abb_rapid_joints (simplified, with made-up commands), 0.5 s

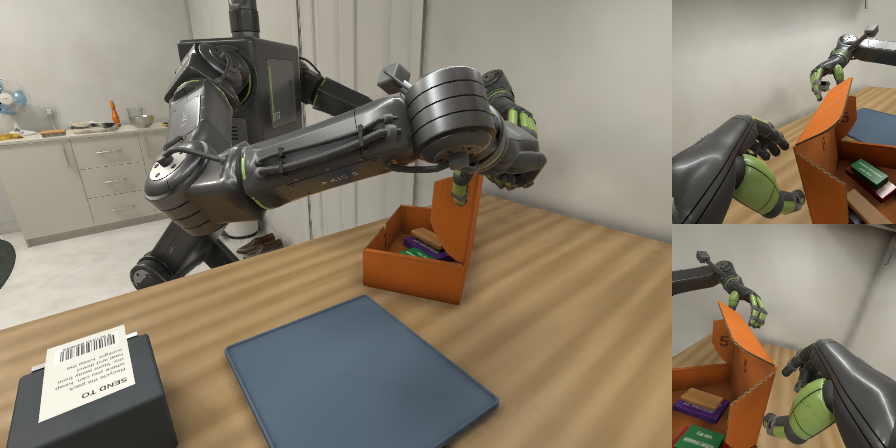R joints 41 58 -17 76 117 -77 -33, 511 -337 204, -3 59 -80, 73 56 39, 34, tips 15 13 124, 15 81 125, 6 43 74, -10 41 66, -22 39 60. L joints 63 5 -36 60 89 -71 -23, 566 -85 203, -26 -53 -80, -48 80 -38, 53, tips 15 -13 125, 21 -81 126, 4 -81 125, -12 -82 121, -27 -84 109. Torso joints 372. Base. Camera 431 -854 349, -22 90 -38, 97 23 -3
T_ROB_R: MoveAbsJ [41.0,58.0,-17.5,75.9,117.1,-77.1,-32.8], v10, fine, tool0;
T_ROB_R: g_MoveTo 34.0;
T_ROB_R: Set_thumb [15.2,13.2,123.9];
T_ROB_R: Set_index [14.9,80.8,125.4];
T_ROB_R: Set_middle [6.1,43.5,74.3];
T_ROB_R: Set_ring [-10.0,40.6,65.8];
T_ROB_R: Set_little [-21.8,39.4,59.6];
T_ROB_L: MoveAbsJ [62.9,5.0,-35.7,59.8,88.8,-71.1,-23.3], v10, fine, tool0;
T_ROB_L: g_MoveTo 53.3;
T_ROB_L: Set_thumb [14.8,-12.7,124.7];
T_ROB_L: Set_index [21.1,-81.0,125.6];
T_ROB_L: Set_middle [4.0,-80.9,125.1];
T_ROB_L: Set_ring [-12.4,-81.9,121.4];
T_ROB_L: Set_little [-27.1,-83.5,109.4];
Set_torso [371.6];
Set_base [0.0,0.0,0.0];

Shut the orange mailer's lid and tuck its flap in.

T_ROB_R: MoveAbsJ [38.2,58.9,-16.6,81.0,117.1,-74.3,-30.3], v50, fine, tool0;
T_ROB_R: g_MoveTo 33.8;
T_ROB_R: Set_thumb [15.3,13.0,123.9];
T_ROB_R: Set_index [15.7,81.1,125.1];
T_ROB_R: Set_middle [6.1,43.6,74.0];
T_ROB_R: Set_ring [-10.0,40.6,65.9];
T_ROB_R: Set_little [-21.5,39.4,59.7];
T_ROB_L: MoveAbsJ [61.3,5.0,-36.6,64.3,87.3,-69.8,-19.9], v40, fine, tool0;
T_ROB_L: g_MoveTo 53.1;
T_ROB_L: Set_thumb [14.4,-12.5,124.7];
T_ROB_L: Set_index [21.0,-81.4,125.6];
T_ROB_L: Set_middle [4.0,-81.0,125.2];
T_ROB_L: Set_ring [-12.4,-81.7,121.3];
T_ROB_L: Set_little [-27.1,-83.6,109.5];
